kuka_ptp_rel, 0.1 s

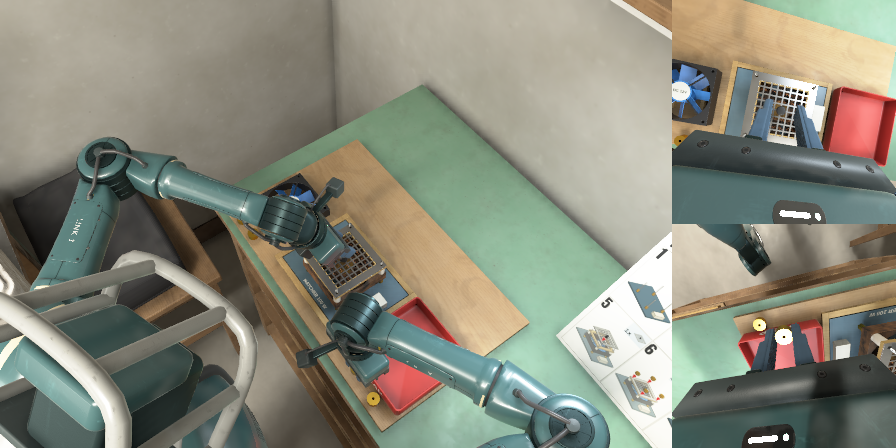R joints 98 40 -99 130 -89 83 -66, 320 -115 893, 0 0 -100, 42 91 0, 22. L joints 96 27 -93 109 -112 72 61, 493 15 948, 46 -21 -86, -42 -91 0, 31. Torso joints 334. Base. Camera 39 -272 1854, 45 30 -84, 51 -86 -3

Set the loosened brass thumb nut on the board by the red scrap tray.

R: PTP_REL {A1 -1.26, A2 -0.36, A3 -2.23, A4 -0.47, A5 -2.63, A6 -1.77, A7 0.35}
R: GRIP(17.6)
